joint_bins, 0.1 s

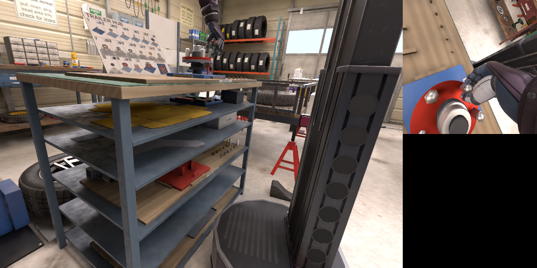R joints 80 43 -123 104 84 -64 -130, 383 -187 985, 37 8 -93, -90 -21 -38, 19, tips 12 23 104, 20 55 105, 5 54 105, -8 34 56, -18 33 50. Torso joints 893. Base. Camera 131 707 891, 28 -91 -30, -95 -31 5

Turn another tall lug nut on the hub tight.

125 131 134 126 134 131 151 0 129 131 127 128 126 128 128 127 128 128 128 127 128 128 128 128 128 128 128
